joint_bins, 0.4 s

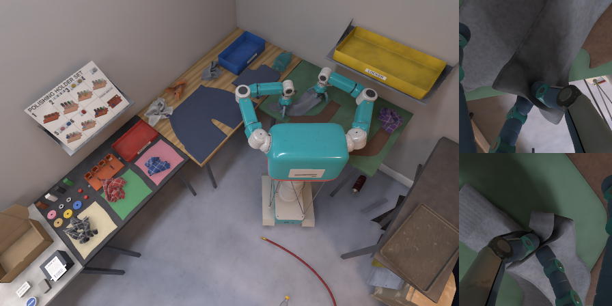R joints 83 43 -61 88 86 -99 -81, 514 -157 879, 1 -1 -100, -79 61 -1, 1, tips 0 -5 123, 76 0 122, 0 9 123, -80 0 120. L joints 94 42 -75 106 -84 88 -13, 416 88 878, 0 2 -100, -11 -99 -2, 0, tips 0 4 124, 75 0 122, 0 -10 124, -85 0 118. Torso joints 331. Base. Camera -680 311 2350, 45 9 -89, 4 -100 -8

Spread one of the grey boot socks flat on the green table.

133 115 125 104 124 130 117 0 128 128 128 128 128 128 128 128 128 128 128 128 125 131 128 117 127 128 113 0 128 128 128 128 128 128 128 128 128 128 128 128 128 128 128 128
